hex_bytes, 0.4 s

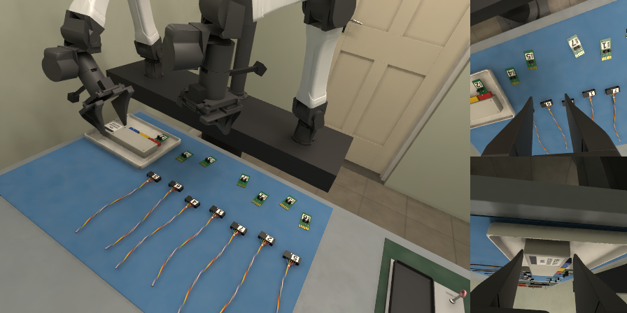R -278 456 655, 57 76 -32, 51 -2 86, 69. L 18 328 532, -3 100 1, 73 3 -69, 44. Camera 483, 10 61 79, 99 -16 0

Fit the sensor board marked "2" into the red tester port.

7407D14A781A8037F31628008008008008008006AD
